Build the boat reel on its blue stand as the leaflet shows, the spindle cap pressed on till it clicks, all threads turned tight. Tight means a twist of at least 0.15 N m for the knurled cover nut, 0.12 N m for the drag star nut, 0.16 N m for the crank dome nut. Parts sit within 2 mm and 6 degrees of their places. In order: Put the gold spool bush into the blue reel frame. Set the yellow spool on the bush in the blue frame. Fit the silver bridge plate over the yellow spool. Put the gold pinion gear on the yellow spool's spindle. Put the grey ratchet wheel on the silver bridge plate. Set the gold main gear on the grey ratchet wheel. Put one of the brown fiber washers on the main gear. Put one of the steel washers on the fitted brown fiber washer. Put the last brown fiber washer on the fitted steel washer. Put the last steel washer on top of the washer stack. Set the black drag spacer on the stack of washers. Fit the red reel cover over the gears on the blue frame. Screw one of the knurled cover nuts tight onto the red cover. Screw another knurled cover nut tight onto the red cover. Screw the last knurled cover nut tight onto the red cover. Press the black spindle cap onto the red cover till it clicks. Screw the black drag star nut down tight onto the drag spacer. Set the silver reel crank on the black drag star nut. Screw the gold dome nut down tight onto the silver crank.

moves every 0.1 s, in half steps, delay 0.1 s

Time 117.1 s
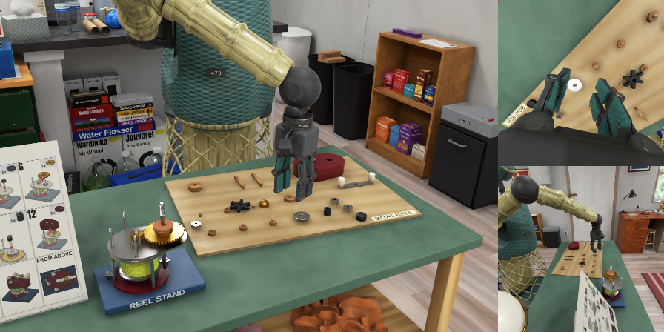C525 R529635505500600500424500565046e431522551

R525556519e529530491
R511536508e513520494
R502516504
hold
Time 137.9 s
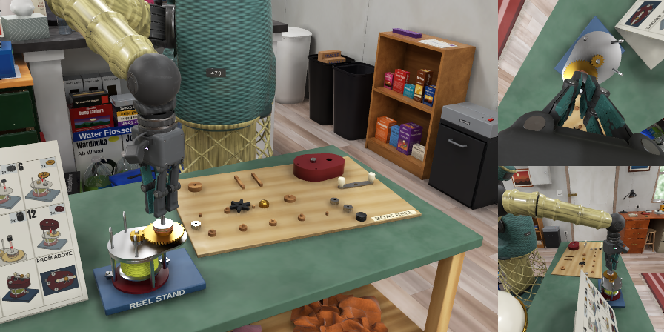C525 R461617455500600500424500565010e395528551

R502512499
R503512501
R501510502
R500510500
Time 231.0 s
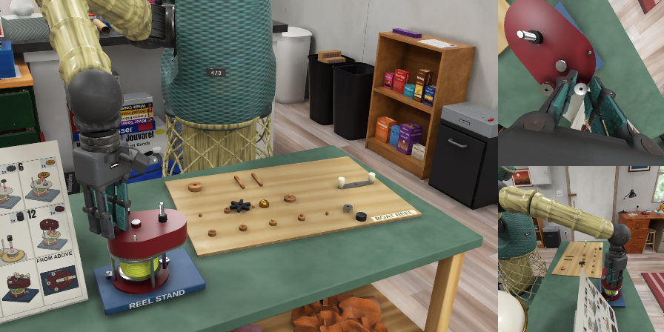C525 R439621445499600499465499406024e396526552

R503498501500388500500e471526496
R500498500500390500500
R500502500500392500500
R500500500500394500500e479524497
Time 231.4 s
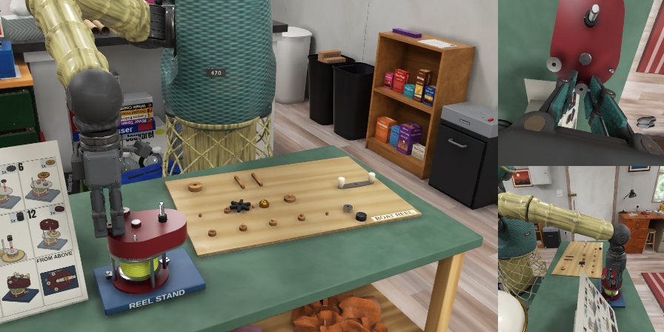C525 R439621445500600499535499406024e392530551

R503500501500394500500
R500498500500398500500
R500498500500422500500
R501500502500452500500
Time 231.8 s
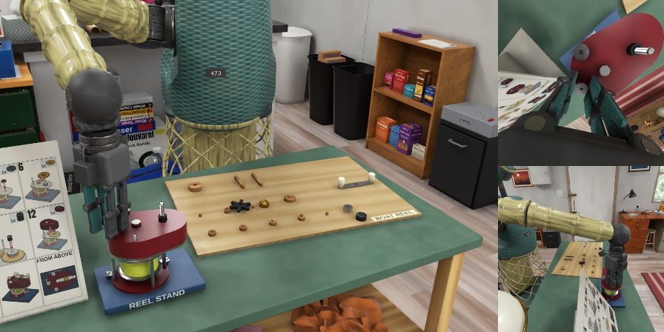C525 R439621445500600499590500456024e388534551

R503500501500476500500
hold
hold
R501500502500500500484
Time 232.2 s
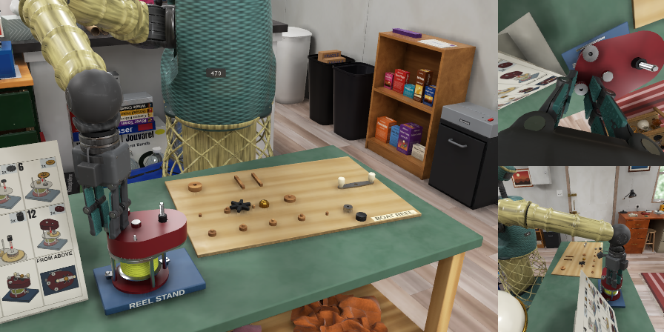C525 R439621445500600499596500470024e387535551

hold
R500498500
R500498500
R500498500500508500500e497504499
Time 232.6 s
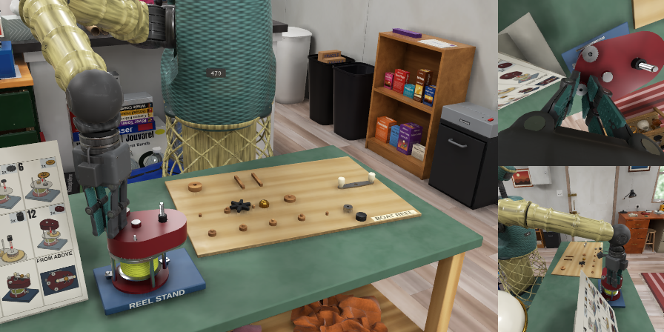C525 R439621445500600499596500471016e387535551

R500498500500544500500e502498499
R500498500500584500500
R500498500500604500500
R500498500500608500500e517480503
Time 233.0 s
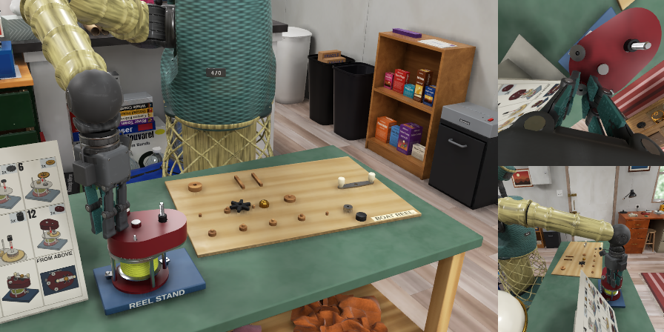C525 R439621445500600499569499427016e389533551

R500498500500608500500
R500498500500606500500
R500498500500608500500e523478502
R498498501501610502500
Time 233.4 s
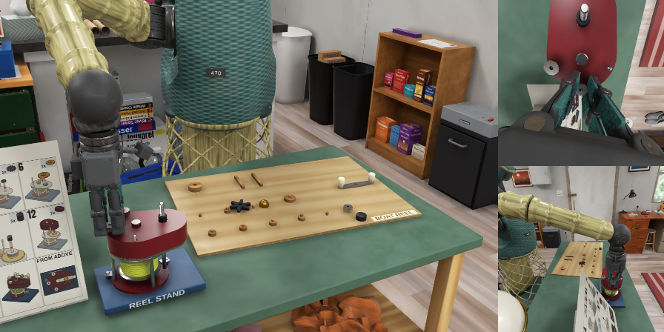C525 R439621445500600499495499400016e393528551

R498498501501612502500
R498498501501612502500e528478502
R498498501501612502500
R498500501501614502500
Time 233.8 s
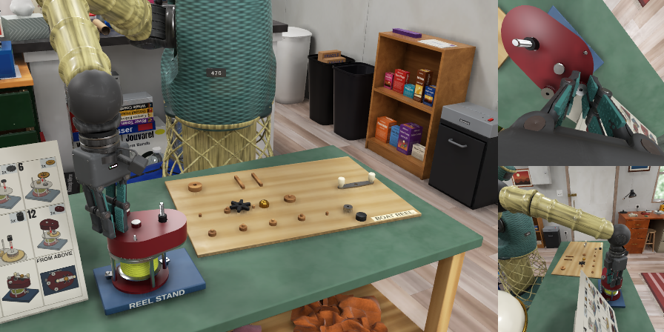C525 R439621445500600499430499428016e398525552

R498500501501614502500
R498500501501612502500e533482504
R498500501501612502500
R498500501501612502500
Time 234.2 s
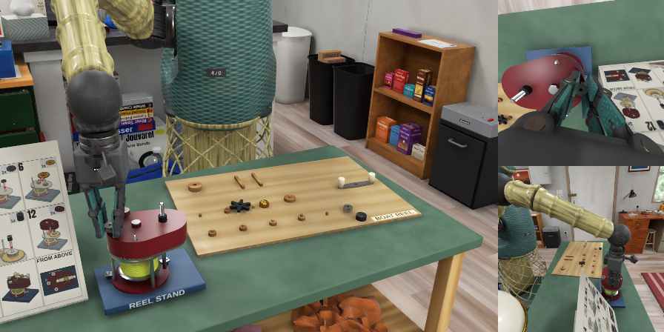C525 R439621445500600499401500515016e407519553

R498500501501612502500
R498500501501612502500e541484507
R498500501501612502500
R498500501501612502500
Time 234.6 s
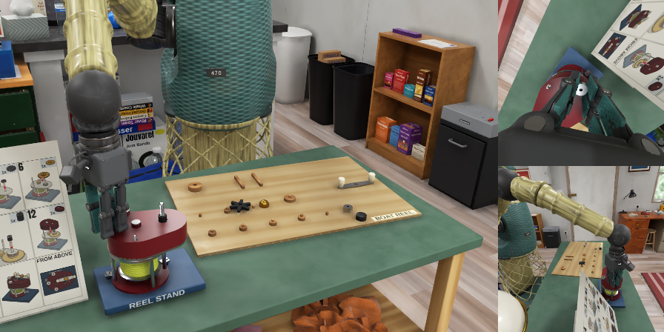C525 R439621445500600499444501583016e416516554

R498500501501612502500
R498500501501612502500e545490507
R498500501501612502500
R498500501501612502500
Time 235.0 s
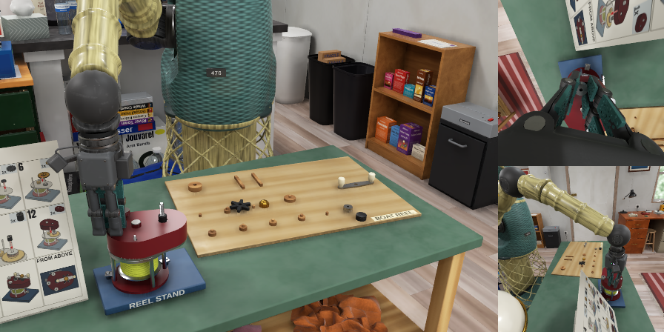C525 R439621445501600499514501599016e423514554

R498500501501612502500e548498504
R496500502501612502500
R496498500501600502500
R496498500501580502500
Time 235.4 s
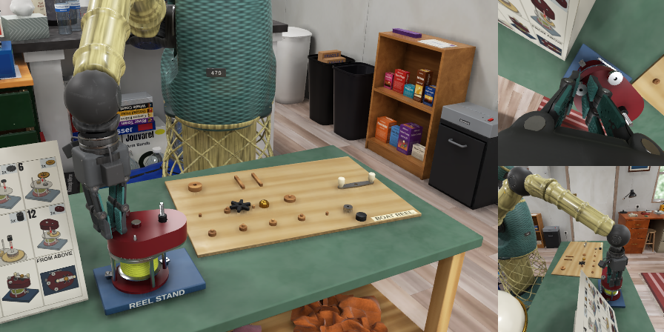C525 R440621445501600499586500550016e435514555

R497498499501550502500
R497498499499520503500
hold
R496498500
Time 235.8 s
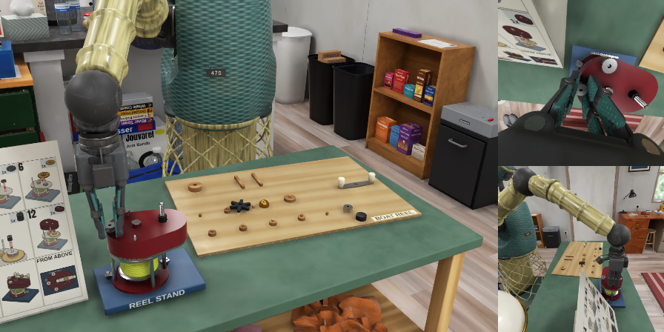C525 R440621445500600499596500529016e439514556

R500500500500500500500
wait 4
R500500500500500500510
R500500500500500500508
hold
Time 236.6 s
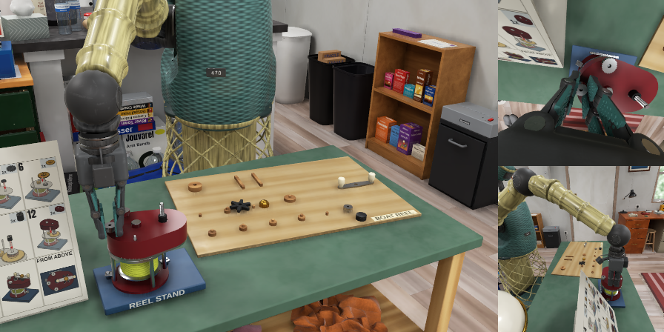C525 R440621445500600499596500529018e439514556

hold
R500498500500490500500
R498500501500474500500
R496500502498448501500
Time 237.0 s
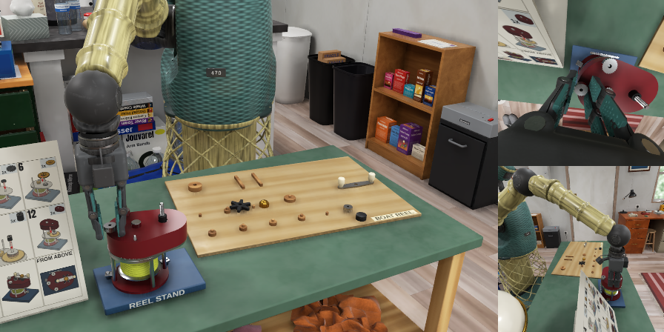C525 R440621445500600499595500531024e438514555

R498500501498418501500
R500500500501396502500
R500500500501388502500
R501500502500388500500e445502495
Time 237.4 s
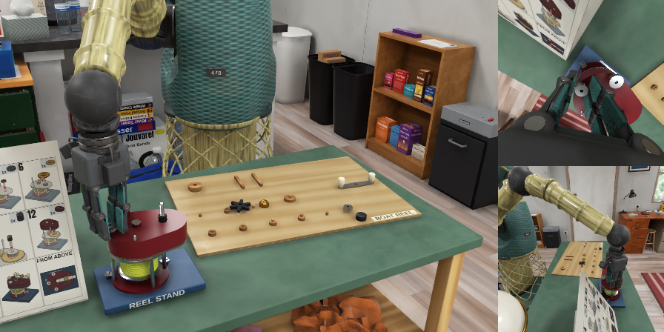C525 R439621445499600499555501583024e430514555

R501498502502390499500
R500498500502388499500
R502500499500388500500
R503500501500388500500
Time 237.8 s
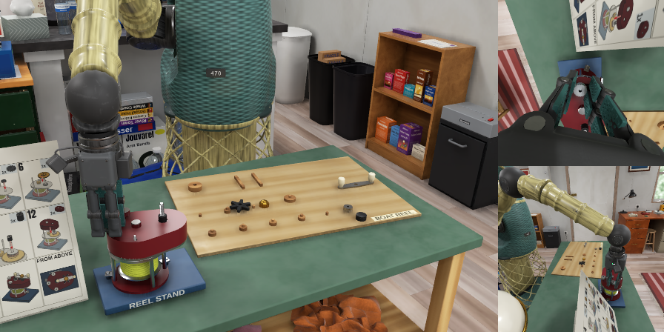C525 R439621445500600500486500599024e422515554

R501498502500388500500e451512494
R500500500500388500500
R500502500500388500500
R503500501500390500500
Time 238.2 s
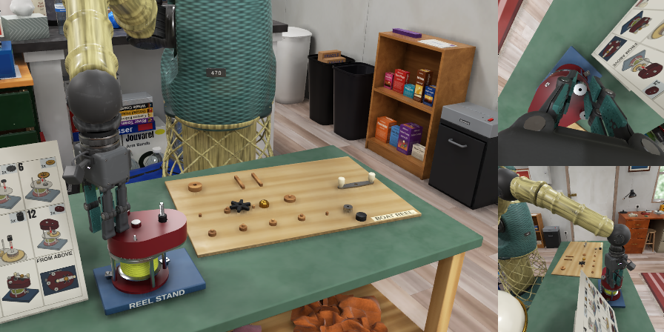C525 R439621445499600499412500547024e410518553

R503498501500388500500
R500498500502388499500e458522496
R500500500502388499500
R500502500500388500500
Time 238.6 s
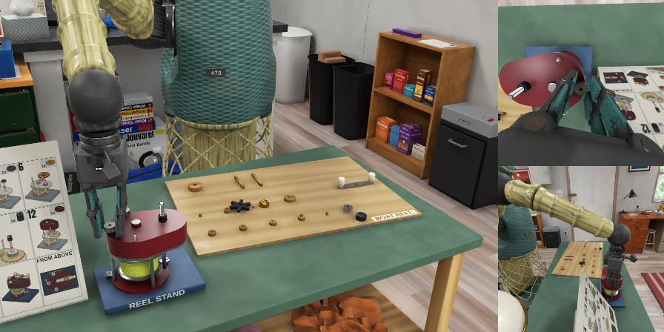C525 R439621445499600499403499476024e404521552

R501500502500388500500e465524497
R503498501500390500500
R500500500500390500500
R500498500500390500500
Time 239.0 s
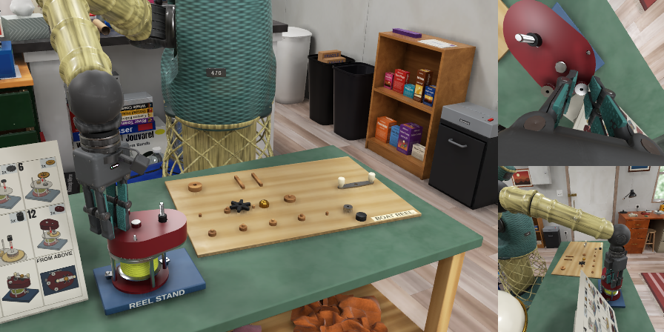C525 R439621445499600500452499412024e397526552

R501500502500390500500e470526497
R501500502500406500500
R500500500500434500500
R502498499500460500500
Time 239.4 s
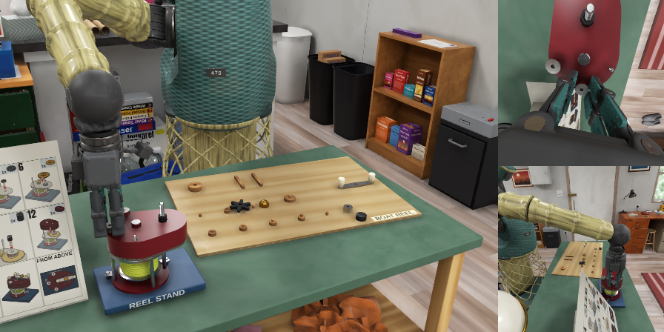C525 R439621445499600499527499404024e392530551

hold
R501500502
hold
R500500500500500500484
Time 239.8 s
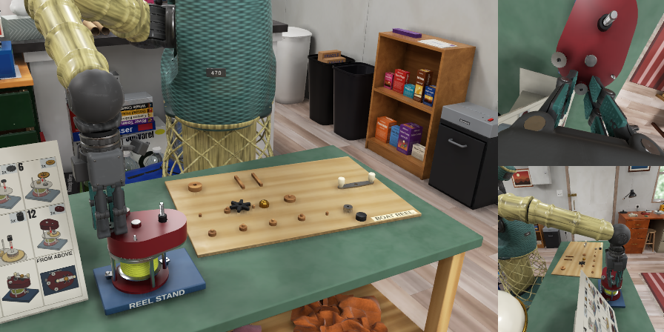C525 R439621445499600499544500410024e391531551

hold
hold
hold
R500500500500520500500
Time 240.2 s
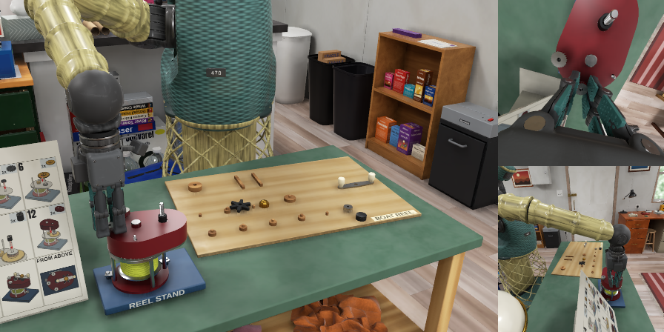C525 R439621445499600499544499410016e391531551

R500500500500560500500
R501500502500592500500e515482504
R500500500500604500500
R500500500500604500500
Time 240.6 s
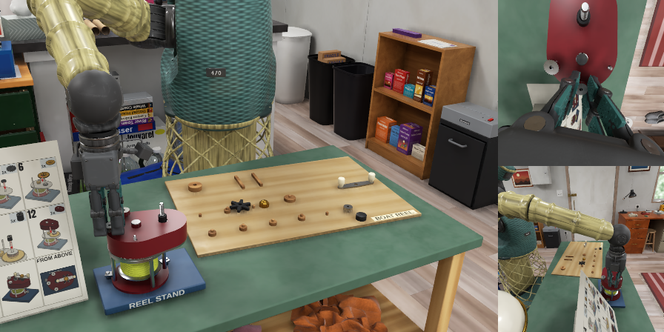C525 R439621445500600499506499400016e393529551

R500500500500604500500
R500500500500604500500e528480502
R500500500501604502500
R500500500501606502500e528484502
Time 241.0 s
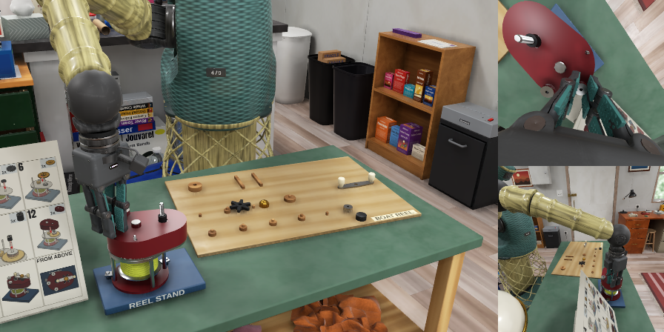C525 R439621445500600499435499424016e398524552

R500500500500606500500
R498500501500604500500
R498500501500604500500
R498500501501604502500
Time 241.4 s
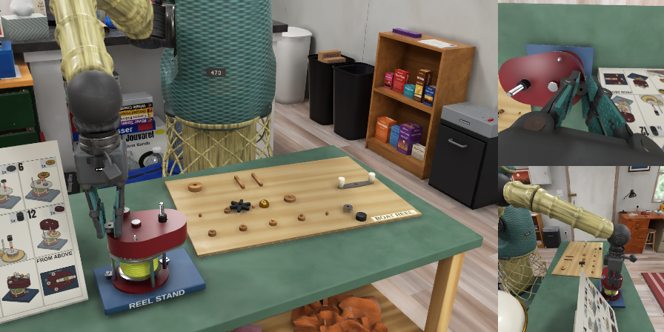C525 R439621445500600499400500502016e407519553

R498500501501604502500e537486503
R498500501501604502500
R498500501500606500500
R498500501500598500500
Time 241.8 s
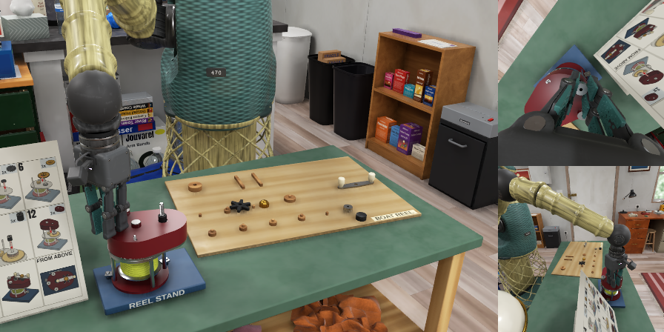C525 R439621445500600499430501571016e415516554

R498500501501578502500
R498500501501558502500
R498500501501538502500e512500501
R498498501500524500500
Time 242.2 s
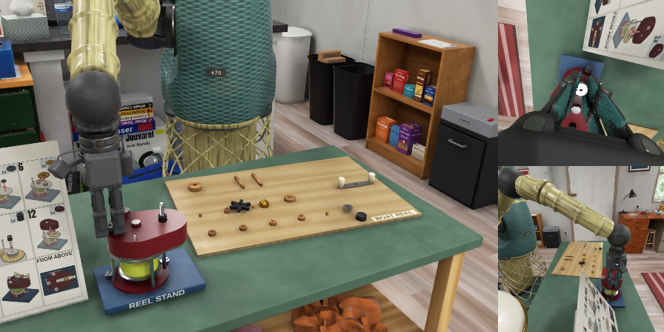C525 R439621445500600500472500596016e420515554

R498498501500520500500
R498498501500520500500
R498498501501520502500
R500498500500494500500
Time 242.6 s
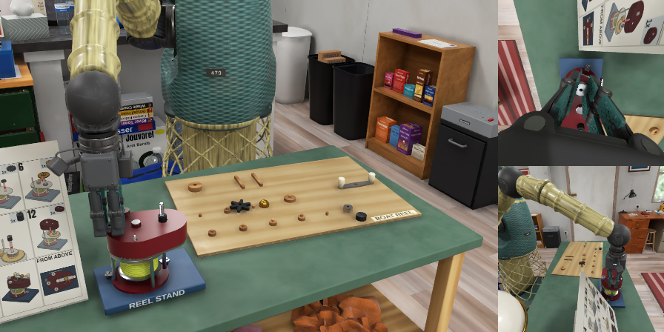C525 R439621445500600500488500599016e421515554

hold
hold
hold
hold
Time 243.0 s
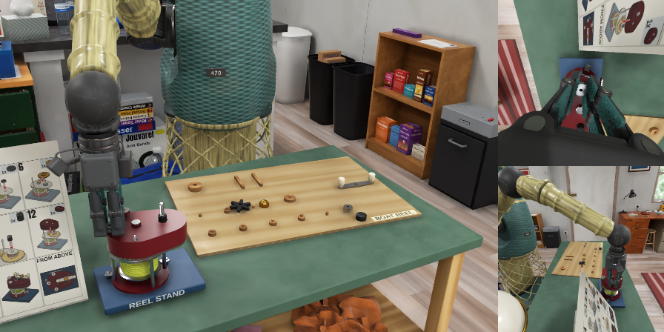C525 R439622445500600500486500599016e421515554

R500498500500498500510
R500498500500498500508
hold
hold
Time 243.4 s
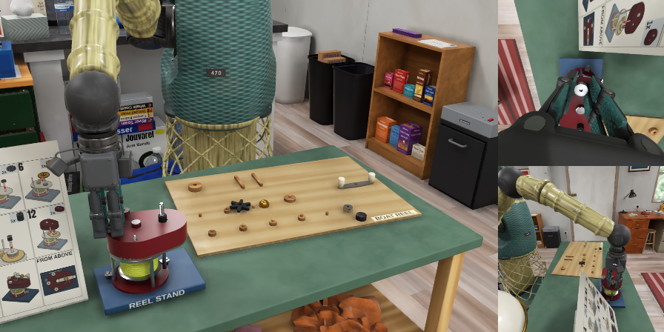C525 R439621445500600500485500599024e421515554

R501494502
R501482502
R506460504500494500500
R519436511500482500500
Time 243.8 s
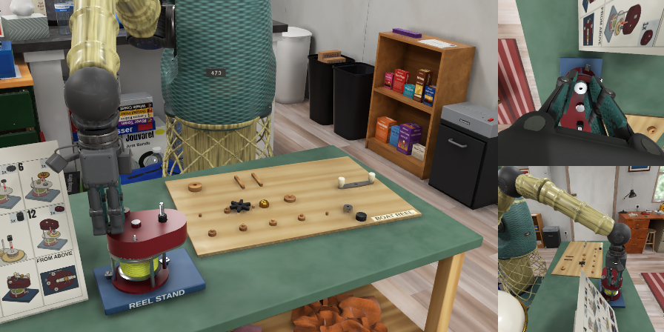C525 R440617445500600500483500599024e421513555

R540430523500470500500
R565442540500464500500
R582462552500462500500e520454528
R591480557500462500500e522460527
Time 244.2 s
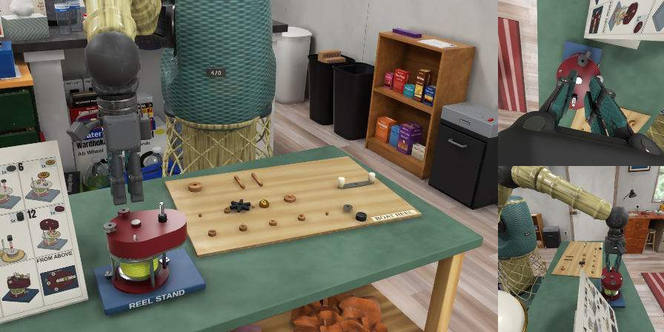C525 R450606451501600499463501593024e423505560

R593494556500462500503e526470523
R593504556500462500503e528476518
R593510556500462500500e529482515
R594514557500460500500e530486512
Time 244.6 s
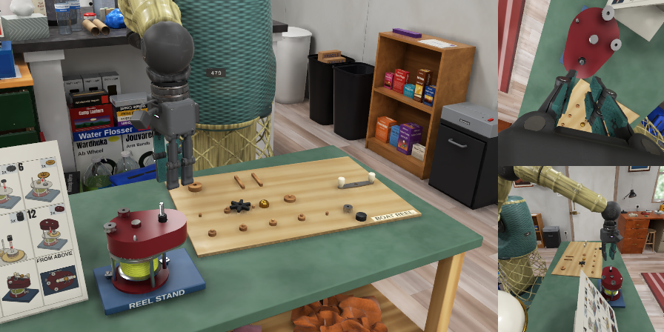C525 R470605463500600499438501579027e428497565

R591516557502460499500e529492510
R591518557502462499500e532494507
R591522557500462500500e531498505
R593520556500462500500
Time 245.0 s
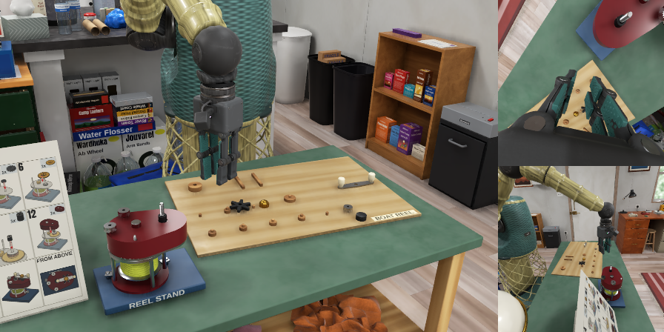C525 R490609475500600499418501557027e435495568

R592520558502462499500
R590518555500462500500
R591520557500462500500
R593520556500462500500e536510501
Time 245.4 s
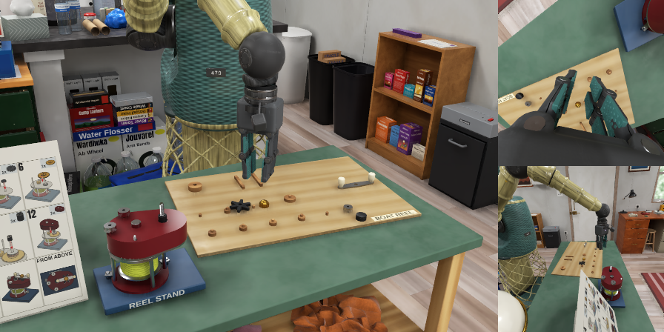C525 R510613487500600499405500532027e444495569

R591520557502462499500e535514499
R588522556502462499500e540514501
R590524555499462498500e545518501
R590528555499462498500e546522498
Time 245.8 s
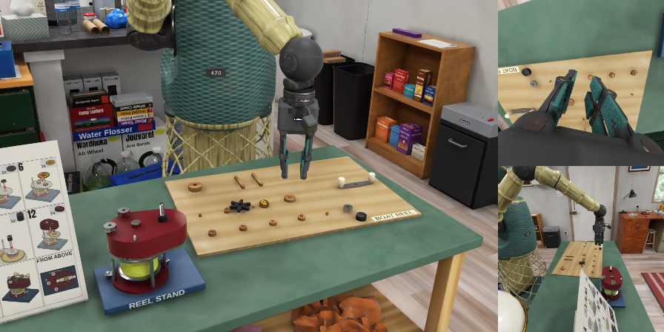C525 R529618499500600499400500503027e453497570

R590532555500460500503e547526497
R587536554500460500500
R584546551500462500500e541544487
R580554548499462498500e528556476
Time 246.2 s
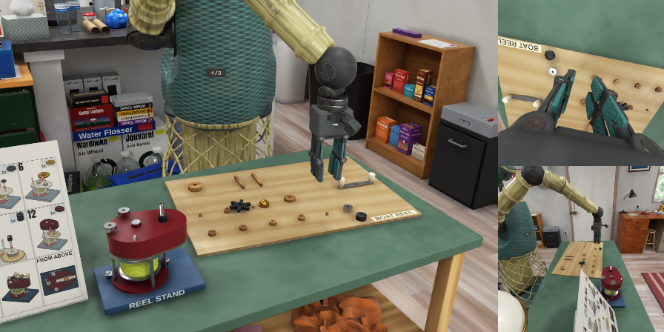C525 R549625510499600499403499474030e464503569

R568564541501462497500e521568466
R553572532502466499500e515574462
R537568522500472500500e510564471
R519552511499480498500e506544480
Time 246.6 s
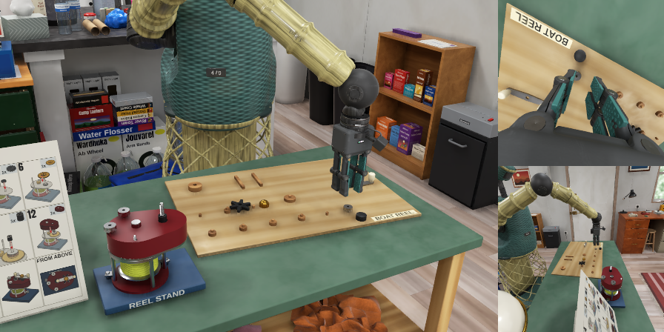C525 R562640518500600500413500450030e469517563

R504530505499488498500e495528485
Re493514490
hold
hold
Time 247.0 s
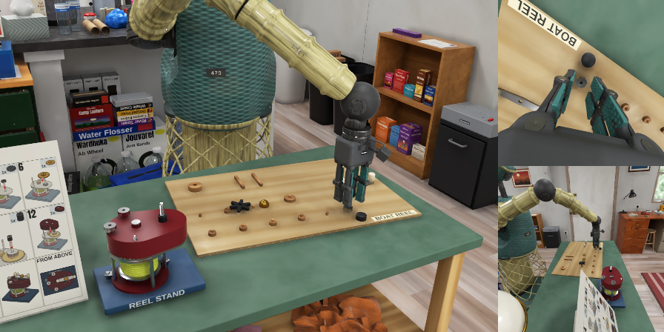C525 R564645519500600499417500444030e469524559

R501500502
hold
hold
R500506500
R499516498
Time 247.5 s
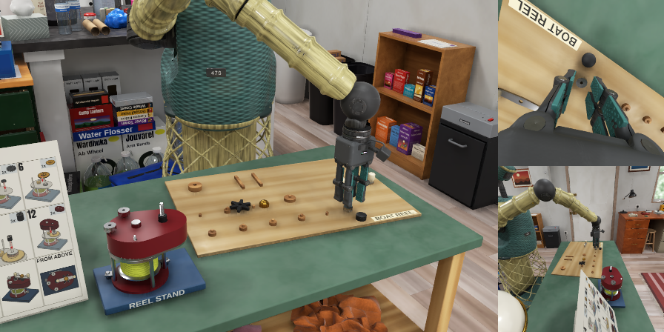C525 R564645519500600499417500444030e469524560

R499526498
R500530500
R500524500e502522490
R500514500e492520488
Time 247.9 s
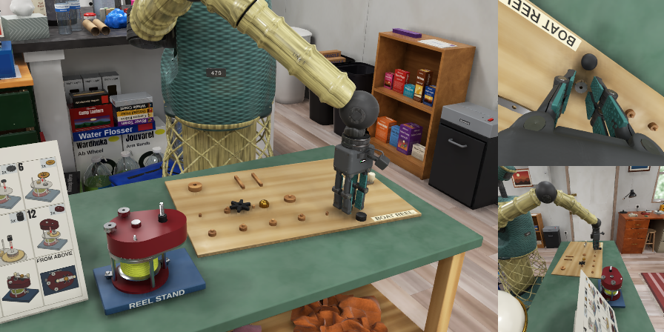C525 R564651519500600499417500444030e470528558

Re491512491
hold
hold
R501500502500500500478
